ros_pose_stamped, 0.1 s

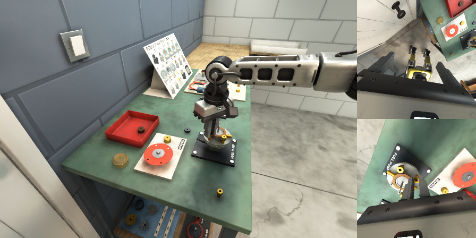R 454 -309 102, 0 0 -100, -10 100 0, 14. L 380 136 457, 0 0 -100, 0 -100 0, 110. Base. Head -25 36. Camera 119 -37 460, 73 -34 -59, -42 -91 0
right_pose: {position: {x: 0.4542, y: -0.3086, z: 0.1020}, orientation: {x: -0.050, y: 0.999, z: 0.000, w: 0.001}}
right_gripper: {position: 0.0139}
left_pose: {position: {x: 0.3803, y: 0.1357, z: 0.4573}, orientation: {x: 1.000, y: 0.000, z: 0.001, w: 0.000}}
left_gripper: {position: 0.1100}
base: {forward: 0.0000, left: 0.0000, turn_left: 0.000}
head: {pan: -0.437, tilt: 0.628}

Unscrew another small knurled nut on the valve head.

right_pose: {position: {x: 0.4542, y: -0.3086, z: 0.1020}, orientation: {x: -0.197, y: 0.980, z: 0.001, w: 0.001}}
right_gripper: {position: 0.0001}
left_pose: {position: {x: 0.3803, y: 0.1357, z: 0.4574}, orientation: {x: 1.000, y: 0.000, z: 0.001, w: 0.000}}
base: {forward: -0.0001, left: 0.0000, turn_left: 0.000}
